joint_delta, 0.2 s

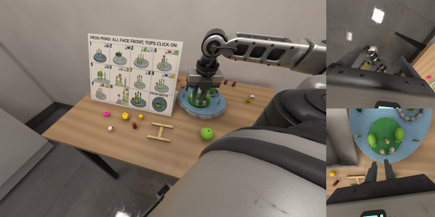R joints 85 98 -83 129 -88 91 -107, 286 -387 88, 0 0 -100, -66 -75 0, 21. L joints 100 71 -91 116 -83 97 -91, 380 310 133, 0 0 -100, 70 -71 0, 110. Torso joints 332. Base. Head -40 47. Camera 102 -51 405, 53 -44 -73, -64 -77 0

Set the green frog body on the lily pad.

R488413514546496505648540 L500500500500500500500500 B500500500
